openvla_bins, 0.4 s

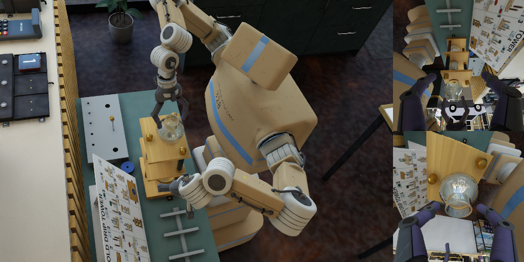R -85 -36 1275, 5 77 63, 87 -35 36, 73, tips 0 -45 146, 0 44 147. L -55 159 1139, -24 5 97, -96 14 -25, 90, tips 0 54 146, 0 -53 147. Base. Camera 1436, 13 -54 -83

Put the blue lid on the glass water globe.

118 105 115 129 126 125 147 128 128 128 128 128 128 128 128 128 128 128 128 183 128 128 128 128 128 128 128 128 128
